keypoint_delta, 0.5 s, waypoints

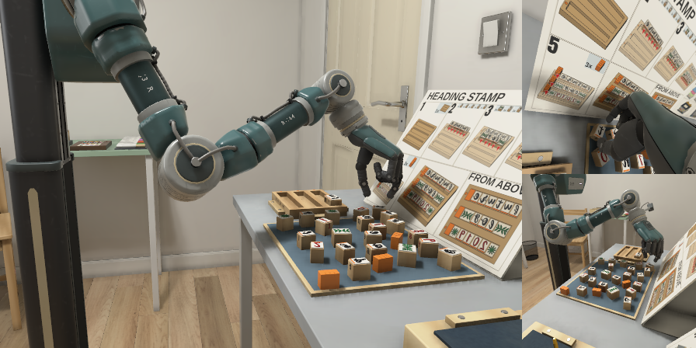R 240 199 806, -1 100 1, 97 1 -23, 17, tips 15 24 124, 15 70 125, 6 43 74, -10 40 66, -22 39 59. Base. Camera 263, 0 20 98, 100 0 0

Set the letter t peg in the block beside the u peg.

R501506499498499503507499500t500498500i500501500m500500500r500500499l501500500 B500500500
